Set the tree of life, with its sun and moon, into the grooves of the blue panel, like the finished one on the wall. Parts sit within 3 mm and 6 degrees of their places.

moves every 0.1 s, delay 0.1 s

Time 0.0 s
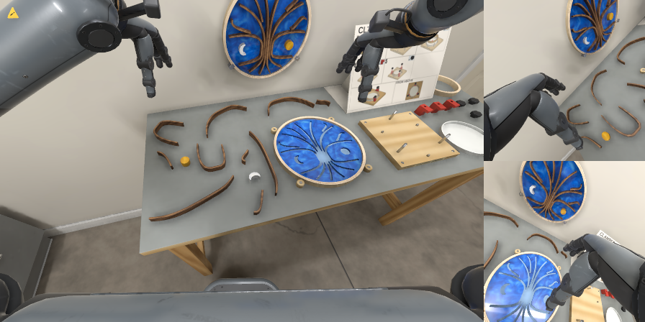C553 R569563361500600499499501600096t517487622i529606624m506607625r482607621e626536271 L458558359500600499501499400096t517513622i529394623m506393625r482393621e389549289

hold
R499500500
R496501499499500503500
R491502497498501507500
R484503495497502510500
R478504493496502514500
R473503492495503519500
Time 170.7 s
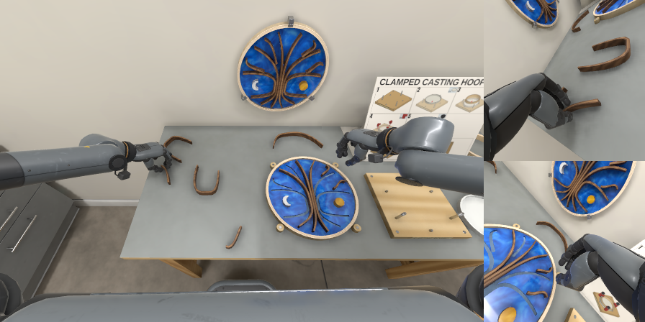C553 R584618346499600500473500596016t516530624i525563625m506563624r487540567e628527253 L433645357504600504429506430010t517466624i525440625m506440624r487460567e381545275

Lt500495500i499507499m500504500
Lt500496500m500504500
Lt500501500i500499500m500505500
Lt501494498i500503499m500502499
Lt502482493i499508496m500506496r500500498
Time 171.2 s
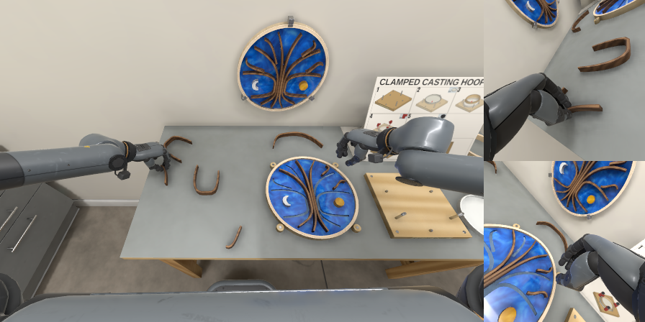C553 R584618346499600500473500596016t516530624i525563625m506563624r487540567e628527253 L433645357504600504429506430003t516464624i524445625m506445625r487460567e381545275

Lt504472488i499514494m500509494r500500497
Lt504471486i499516493m500511493r500500497
Lt504472487r500500497
Lr500500497
Lr500500497
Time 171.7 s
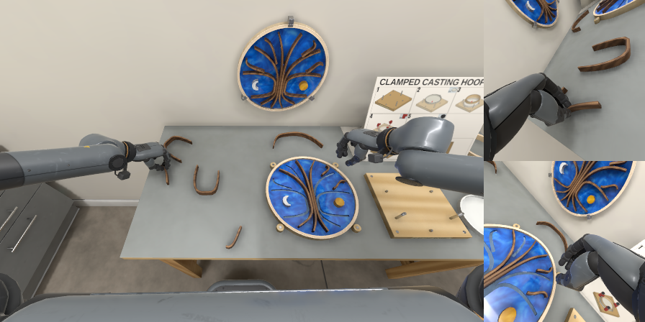C553 R584618346499600500473500596016t516530624i525563625m506563624r487540567e628527253 L433645357504600504429506430000t516460623i524446625m506445623r487460563e381545275

Lr500500497
hold
L500498500r500499497
L500494500
L500488500
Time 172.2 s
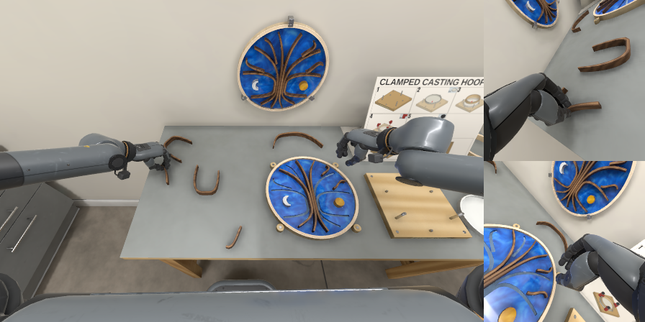C553 R584618346499600500473500596016t516530624i525563625m506563624r487540567e628527253 L433644357504600504429506430000t516460623i524446625m506445623r487459558e381544275

L500484499r500499499
L506480499
L516477500e501490500
L530481501
L545489501500499499500
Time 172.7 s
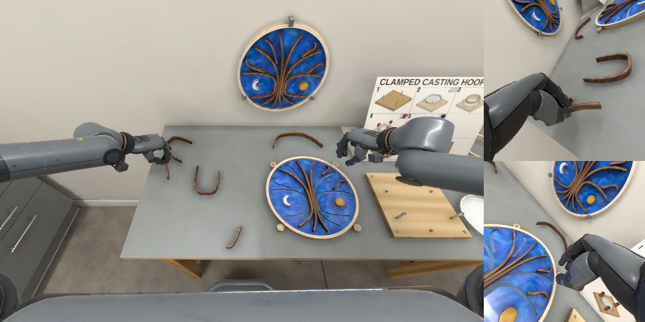C553 R584618346499600500473500596016t516530624i525563625m506563624r487540567e628527253 L438635357504600504429506430000t516460623i524446625m506445623r487458557e381540273

L555495500
L557499500
L558500501500499499500
L558500501
L558500501501498500500
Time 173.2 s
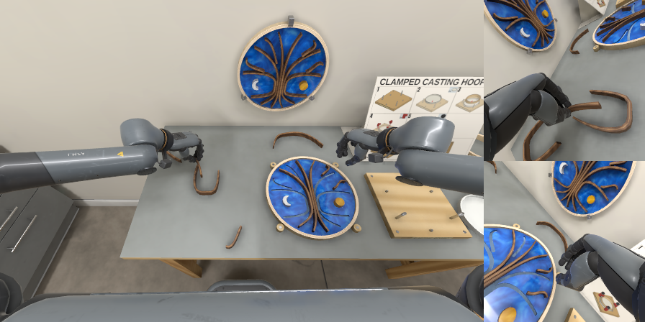C553 R584618346499600500473500596016t516530624i525563625m506563624r487540567e628527253 L468633357505600504430506429000t516460623i524446625m506445623r487458557e385551281

L558500500e524529527
L557500500501499499500t505473488m500511495r500499499e527525527
L557500500e531524527
R500500500 L557500501500499499500e535523526
L558500501e539521525
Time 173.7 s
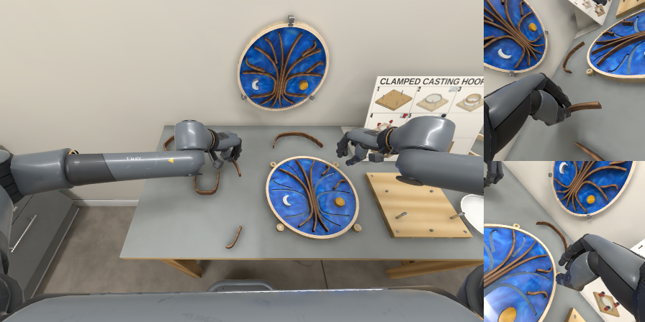C553 R584618346499600500473500596016t516530624i525563625m506563624r487540567e628527252 L500632357505600505431507428000t516460623i524445625m506445624r486457556e399565296

L557500500501499500500e542518523
L557500500501499500500e545516520
L557500500501499499500e547514517
L557500500501499499500e549511515
L552502500e547509511
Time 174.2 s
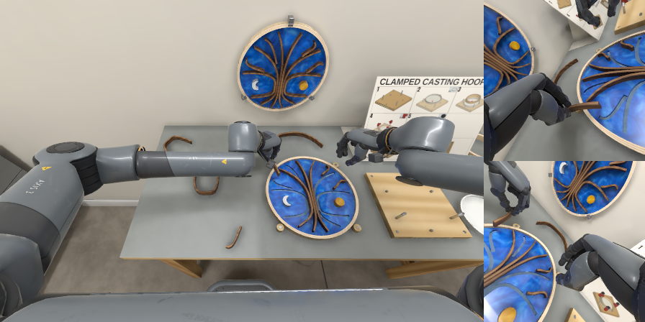C553 R584618346499600500473500596016t516530624i525563625m506563624r487540567e628527253 L535633357506600506433508426000t516460623i524445625m506445624r486457556e429576310

L544505500e541507506
L532509500500499499500e531506502
L517511500e518507499
L506508500t506474487i499517492m500512494
L501504500
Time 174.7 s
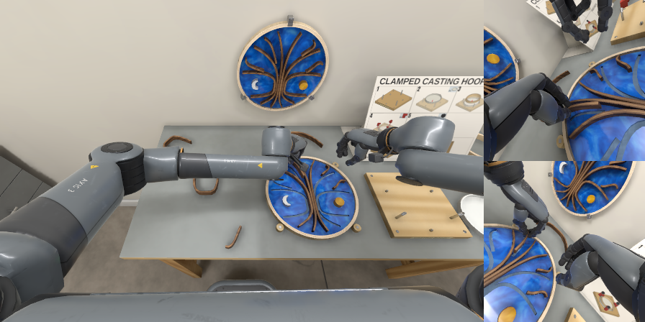C553 R584618346499600500473500596016t516530624i525563625m506563624r487540567e628527253 L550636357506600506434508425000t516460623i524445625m506445624r486457556e443579311

hold
hold
hold
L500501500
L499503500501501500500
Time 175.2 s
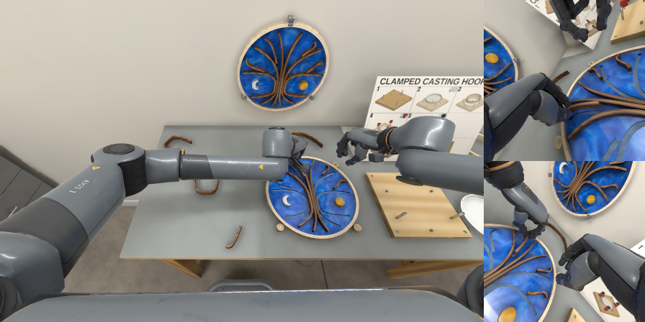C553 R584618346499600500473500596016t516530624i525563625m506563624r487540567e628527253 L550637357506600506434509425000t517460623i524446624m506445624r486457556e443580311

L499505500
L499505500
L500505500
L499505500
L499505499
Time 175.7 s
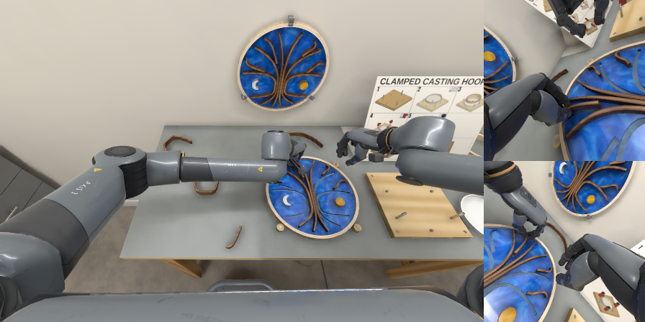C553 R584618346499600500473500596016t516530624i525563625m506563624r487540567e628527253 L550640357506600507433509426000t517460623i524446624m506445624r486457556e443581310

L499505500
L499505500
L499506500
L500505500
L500504500
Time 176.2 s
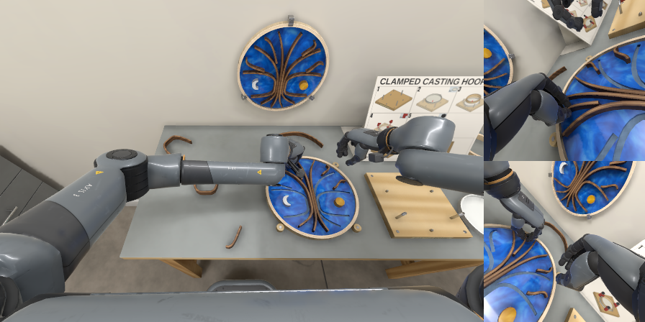C553 R584618346499600500473500596016t516530624i525563625m506563624r487540567e628527253 L550643357506600507433509426000t517460623i524446624m506445624r486457556e444582310

L500503500
hold
hold
L500500500
hold
hold
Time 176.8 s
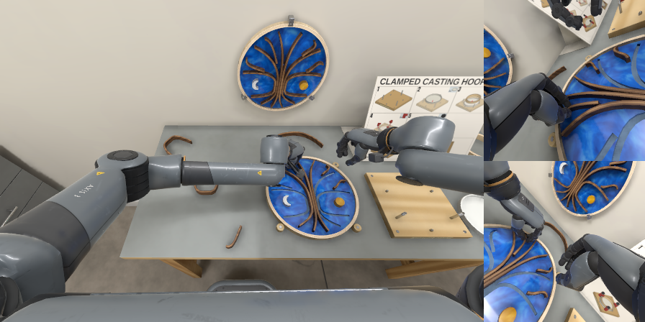C553 R584618346499600500473500596016t516530624i525563625m506563624r487540567e628527253 L550643357506600507433509426000t517460623i524446624m506445624r486457556e444583310

hold
Lt504477490i499515493m500509495
L500501500t501490497i499506498m500504498
L500502500t500501500i500499500m500499500
L500503500t500501500
Lt500501500i500498500m500498500
Lt500502500i500498500m500498500
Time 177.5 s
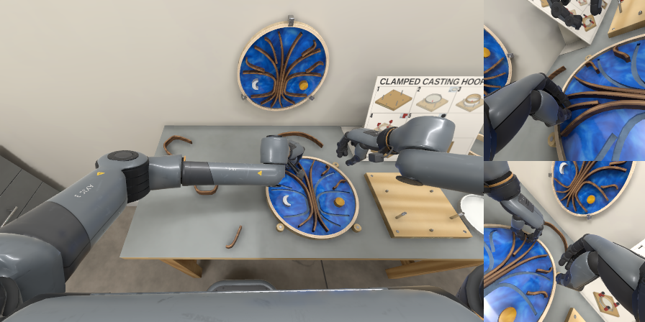C553 R584618346499600500473500596016t516530624i525563625m506563624r487540567e628527253 L550643357506600507433509426003t516463623i524444625m506444624r486457556e444583310

Lt501504500i500495500m500496500r500500501
Lt501507500i501495500m500495500r500501505
Lt501508500
Lt500508501i500498500r500501505
Lt500507501r500501505
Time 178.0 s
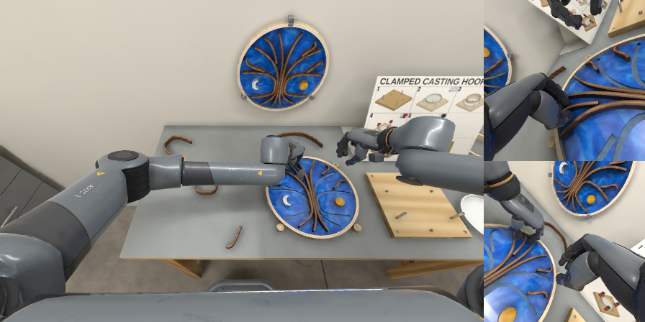C553 R584618346499600500473500596016t516530624i525563625m506563624r487540567e628527253 L550643357506600507433509426013t517467622i525438625m506438624r487458561e444583309

Lt500507502r500501505
L499501500r500501504
L499501499
L498501498
hold
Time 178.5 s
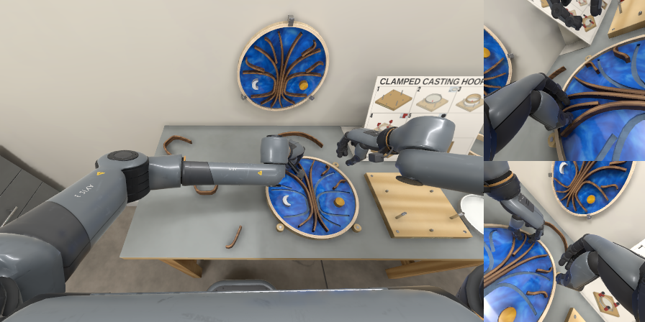C553 R584618346499600500473500596016t516530624i525563625m506563624r487540567e628527253 L550643357506600507433509426016t517470623i525438625m506438624r487459566e444583309

L499501499t499503501
L499498499
L499495499
L500491499t499502501
L500488499
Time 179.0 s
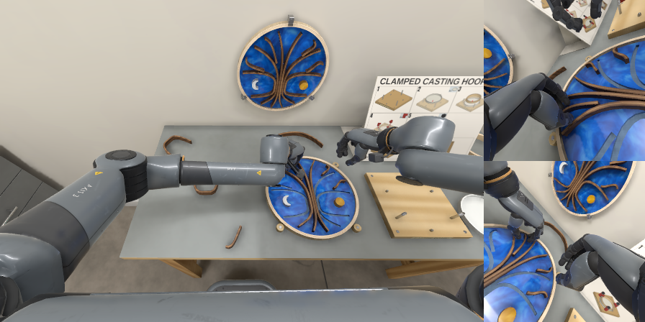C553 R584618346499600500473500596016t516530624i525563625m506563624r487540567e628527252 L549642356506600507433509426018t517472624i525438625m506438624r487459567e443582309

L500489500t500497499
L500491500
L500494500t501497499
L500497500
hold
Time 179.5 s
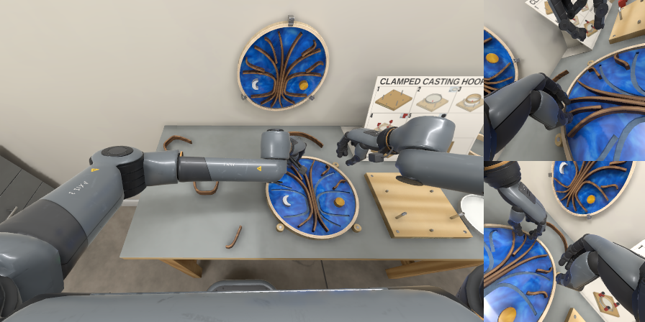C553 R584618346499600500473500596016t516530624i525563625m506563624r487540567e628527252 L549637356506600507433509426016t517470624i525438625m506438624r487459567e442581310

hold
R499501504500502500500 L499493500
R498502510500505500500 L496486500
R496504518500509500500 L485480499500499500500
R494506526501513499500 L474478497499498500500e474487502
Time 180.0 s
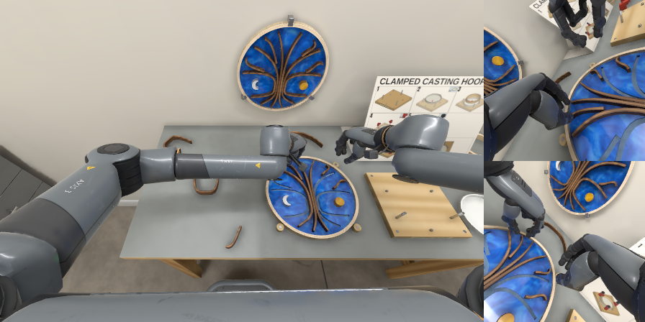C553 R584619350499600500478500598016t516530624i525563625m506563624r487540567e628528255 L548633356506600507433509426015t517469624i525438625m506438624r487459567e441579311

R491508534501517499500 L460482496499496501500
R490509539502519499500 L449488495498494501500
R490509541502520499500 L444494495498494501500
R490509541502521500500 L445496495499494501500e454492482
R490509542502521500500 L445496494499494501500e454488479
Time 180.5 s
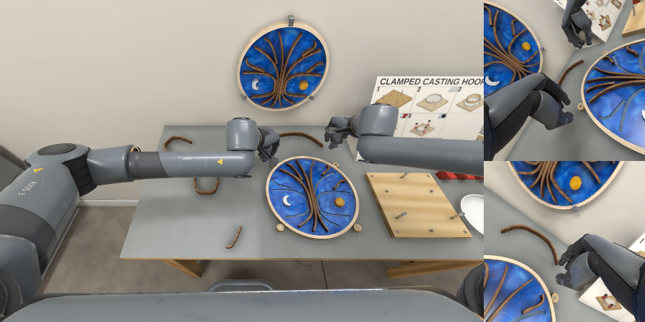C553 R579624369501600501512499599016t516530624i525563625m506563624r487540567e625537274 L523625354505600505440507420015t517469624i525438625m506438624r487459567e421575307

R491509541503521499500 L444496493498494501500e456486476
R491509541503521499500 L444496494498494501500e458484473
R491510539502520499500 L444496494498494501500e460482470
R492512532502516499500 L444497494498494501500e464481468
R494514524502513500500 L445496495499494501500e466477466
